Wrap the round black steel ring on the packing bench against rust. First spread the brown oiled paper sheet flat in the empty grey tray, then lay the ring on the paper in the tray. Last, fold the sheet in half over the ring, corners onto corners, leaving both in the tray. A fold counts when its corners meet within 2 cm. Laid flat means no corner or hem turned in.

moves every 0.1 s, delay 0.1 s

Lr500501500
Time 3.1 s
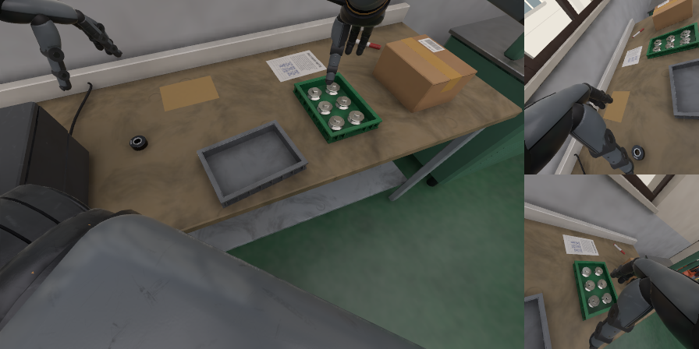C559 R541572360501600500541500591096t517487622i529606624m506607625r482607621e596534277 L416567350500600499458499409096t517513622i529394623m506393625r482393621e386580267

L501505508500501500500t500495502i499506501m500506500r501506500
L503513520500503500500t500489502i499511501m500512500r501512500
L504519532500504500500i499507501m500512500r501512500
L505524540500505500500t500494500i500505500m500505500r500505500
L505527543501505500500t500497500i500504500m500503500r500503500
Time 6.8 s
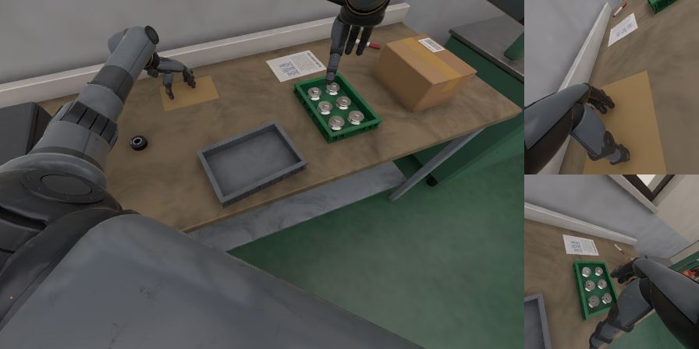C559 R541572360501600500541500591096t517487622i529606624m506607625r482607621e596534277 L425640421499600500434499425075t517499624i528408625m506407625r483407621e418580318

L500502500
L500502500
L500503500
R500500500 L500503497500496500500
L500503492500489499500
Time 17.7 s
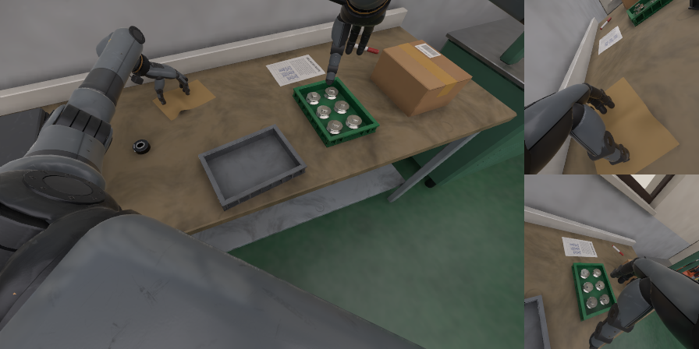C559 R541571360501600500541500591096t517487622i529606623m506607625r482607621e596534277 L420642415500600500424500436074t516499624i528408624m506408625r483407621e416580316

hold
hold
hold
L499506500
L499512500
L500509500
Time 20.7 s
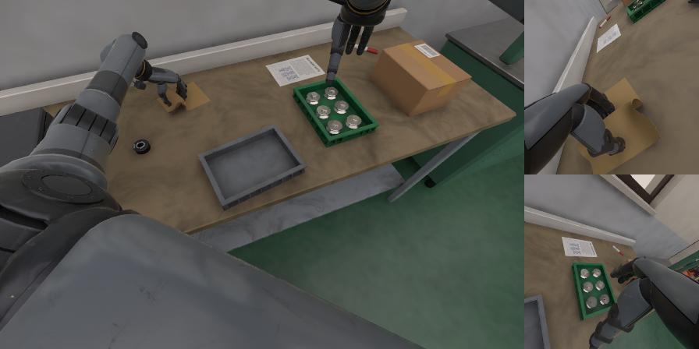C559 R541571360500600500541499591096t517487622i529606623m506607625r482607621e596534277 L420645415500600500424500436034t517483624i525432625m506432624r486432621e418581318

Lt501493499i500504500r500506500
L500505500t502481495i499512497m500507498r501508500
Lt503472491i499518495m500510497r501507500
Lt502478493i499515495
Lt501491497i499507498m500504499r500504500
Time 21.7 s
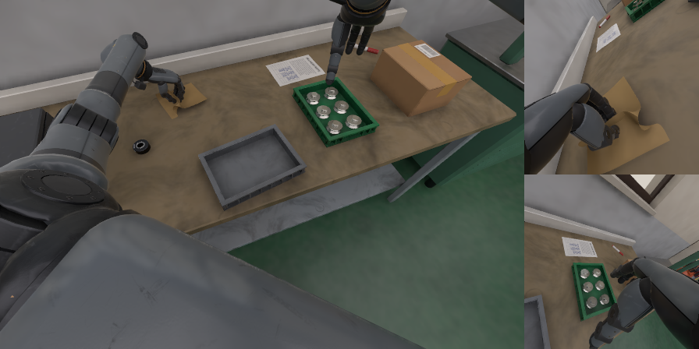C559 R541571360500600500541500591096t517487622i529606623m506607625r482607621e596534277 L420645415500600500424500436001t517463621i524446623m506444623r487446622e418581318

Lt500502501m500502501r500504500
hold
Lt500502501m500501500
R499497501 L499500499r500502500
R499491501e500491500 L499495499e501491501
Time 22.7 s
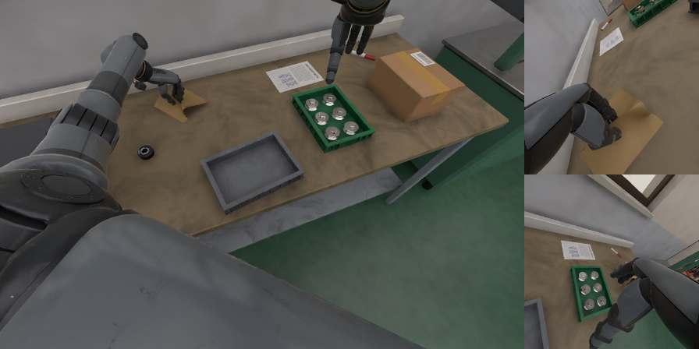C559 R541571360501600500541500591096t517487622i529606623m506607625r482607621e596534277 L420646415500600500423500436004t517467623i524446624m506446624r487452621e418581318

R500477501e500477500 L500478500e500478500
R500479500e500478500 L500479500e500478501
R500478500e500478500 L500478500e500478501
R500478499e500478500 L500477499e500478501
R500478499e500478500 L501478499e500478501
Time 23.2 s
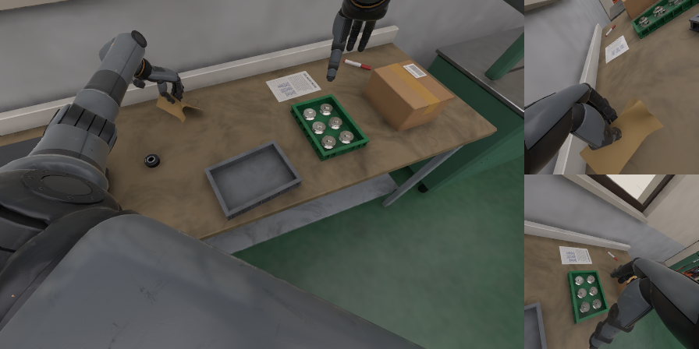C560 R541569360501600500541500591096t517487622i529606623m506607625r482607621e596533277 L420644415500600500423500436004t517467623i524446624m506446624r487452621e418580317

R500479500e500478500 L500478499e501477501
R500480500e500479500 L500480500e502477502
R500484500e501481500 L500485500e504478503
R500491500e501488500 L500491500e502487502
hold
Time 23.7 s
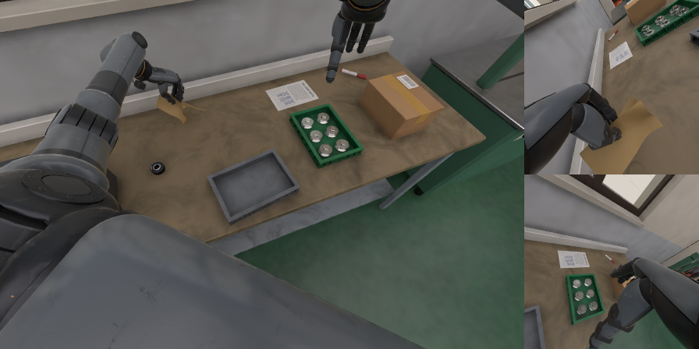C559 R541571360501600500541500591096t517487622i529606623m506607625r482607621e596534277 L420646415500600500423500436004t517467623i524446624m506446624r487452621e419581318

L500499500
hold
hold
hold
hold
hold
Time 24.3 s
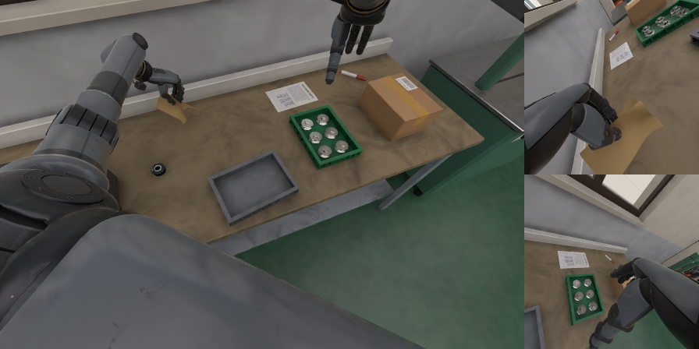C559 R541571360501600500541500591096t517487622i529606623m506607625r482607621e596534277 L420646415500600500424500436004t517467623i524446624m506446624r487452621e419581318

L512497490500502500500
L524495479500503500500
L532493469500503500500
L537491464500503499500
L539491463500504499500
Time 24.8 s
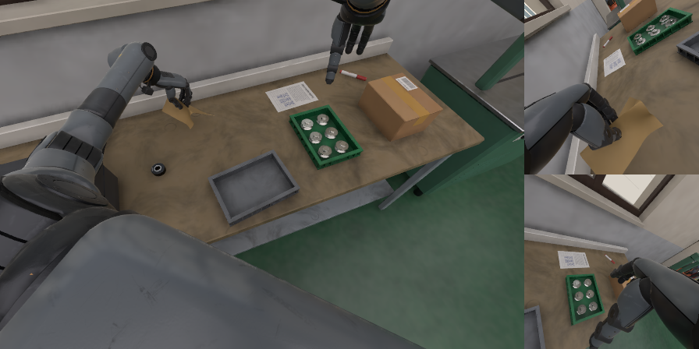C559 R541571360501600500541500591096t517487622i529606623m506607625r482607621e596534277 L431643405499600500421499439004t517467623i524446624m506446624r487452621e410587307

L540492464499504499500
L540493464499504499500
L540494464499504499500e489504479
L540496463500504499500
R500499499 L540498463500504499500
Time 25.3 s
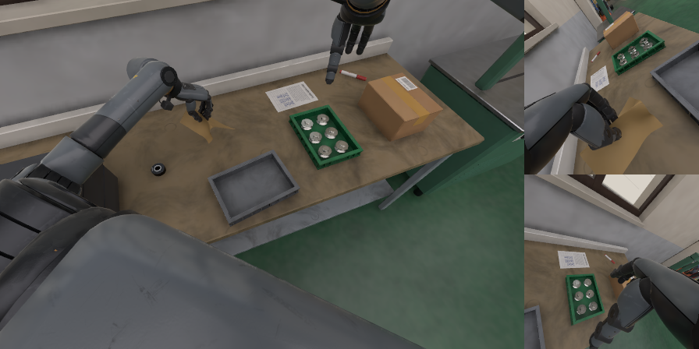C560 R541571360500600500541500591096t517487622i529606623m506607625r482607621e596534277 L452639385499600500417499444004t517467623i524446624m506446624r487452621e402592292

L540500463499504499500
L540501463499504500500
L540502464500504500500
L540502464500504500500
L539501463500504500500
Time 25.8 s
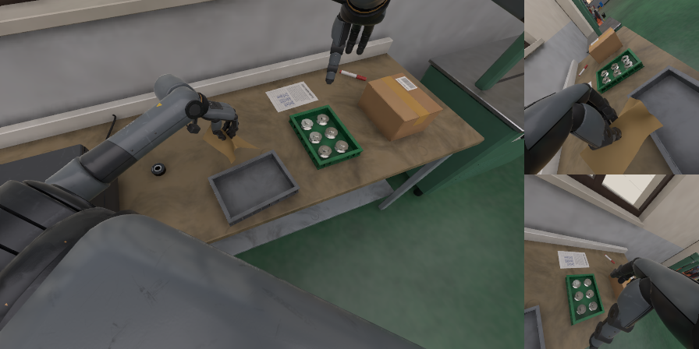C559 R541571360501600500541500591096t517487622i529606623m506607625r482607621e596534277 L474639365499600500413500451004t517467623i524446624m506446624r487452621e401596284

L539500463499504499500
L538501465499504499500
L534503469500504499500
L523513479
L511521490500501500500
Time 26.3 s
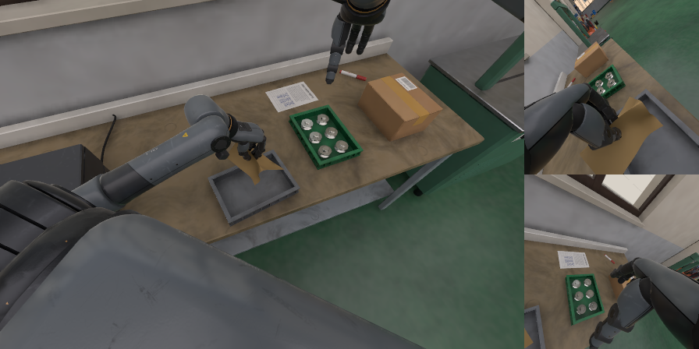C559 R541571360501600500541500591096t517487622i529606623m506607625r482607621e596534277 L494641347500600500410500457004t517467623i524446624m506446624r487452621e404601281

L504515497
L500505500
hold
hold
hold
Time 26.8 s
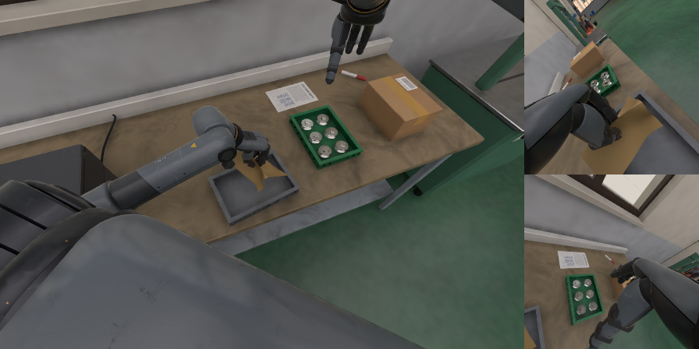C559 R541571360501600500541500591096t517487622i529606623m506607625r482607621e596534277 L495646345500600499410500457004t517467623i524446624m506446624r487452621e406603280

hold
hold
hold
hold
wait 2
L503512499500503500500
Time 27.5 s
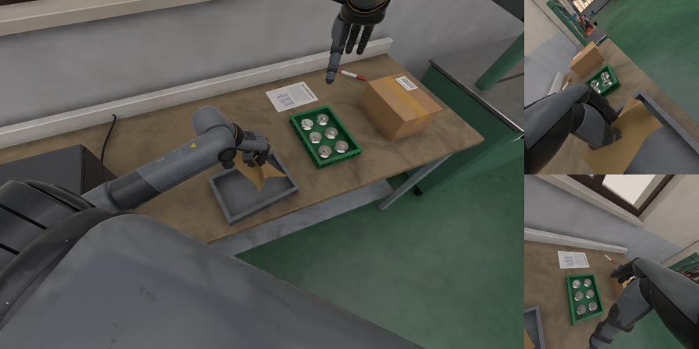C559 R541571360501600500541500591096t517487622i529606623m506607625r482607621e596534277 L495646346500600499410500457004t517467623i524446624m506446624r487452621e406603280

L504524499500505500500
L501529498500505501500
L498529496
L494527495
L491525494500501501500
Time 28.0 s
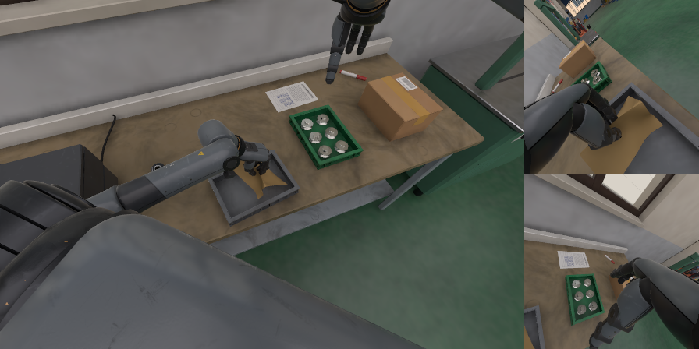C560 R541571360500600500541500591096t517487622i529606623m506607625r482607621e596534277 L496659344499600499407499463004t517467623i524446624m506446624r487452621e407604279

L489523493
L488521493500500501500
L488520494e498502488
L487519494500500501500
L489515494
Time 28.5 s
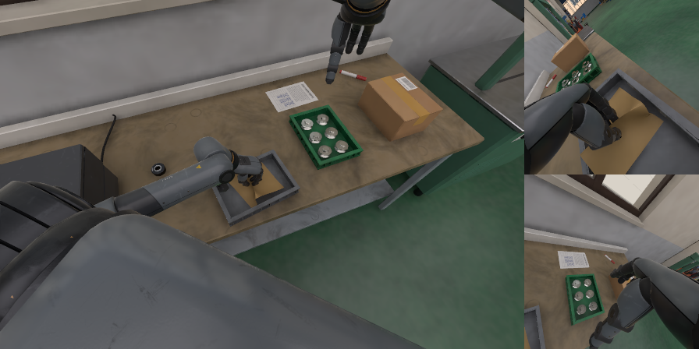C559 R541571360500600500541500591096t517487622i529606623m506607625r482607621e596534277 L489672341497600499407497463004t517467623i524446624m506446624r487452621e406605274

L492512495
L496507497
hold
hold
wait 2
L499501500500501500500t500502500i500498501m500498501r500497500
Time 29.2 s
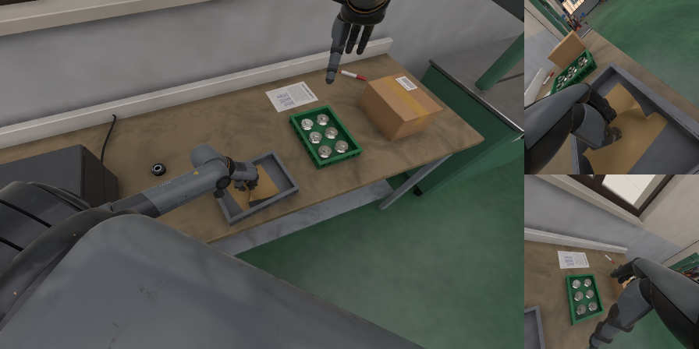C559 R541571360500600500541500591096t517487622i529606623m506607625r482607621e596534277 L486676339497600499407497464004t517467623i524446624m506446624r487452621e405605272

L497502499500502498500t500510501i501487502m500487502r499486501
L497503499500502498500t500518500i502477501m500476501r497468502
L498502499t500518500i502476500m500481500r497471499
Lm500487499
Li501493499m500492499
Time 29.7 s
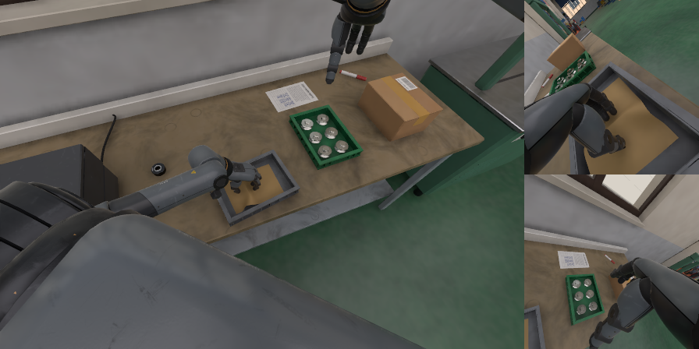C559 R541571360501600500541500591096t517487622i529606623m506607625r482607621e596534277 L486677339499600499406499466046t517485624i526422626m506424625r485421622e404604272

hold
Lr500499500
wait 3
L500500500
L500501500
hold
L500501500
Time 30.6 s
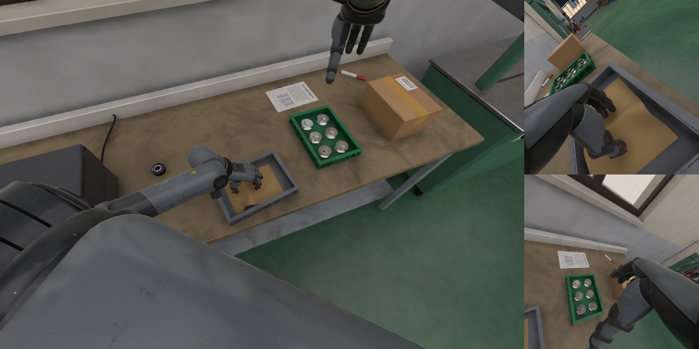C559 R541571360501600500541500591096t517487622i529606623m506607625r482607621e596534277 L485677339499600499406499466054t517489624i527418625m506418625r484417621e404604272

L500502500
hold
L500501500
hold
hold
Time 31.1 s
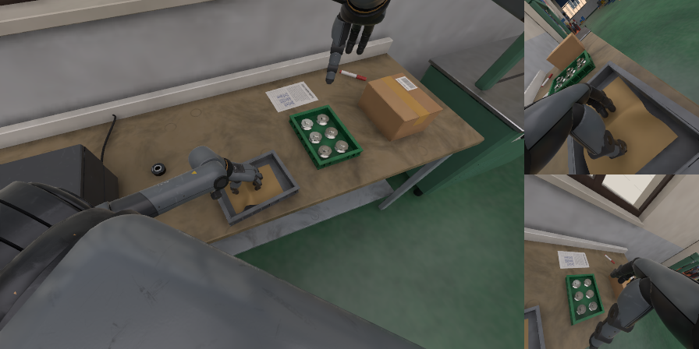C559 R541571360501600500541500591096t517487622i529606623m506607625r482607621e596534277 L485678339499600499406499466054t517489624i527418625m506418624r484417621e404604272

hold
L500501500
L500502500
L500503500m500499500
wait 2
L499502500
hold
Li500499501
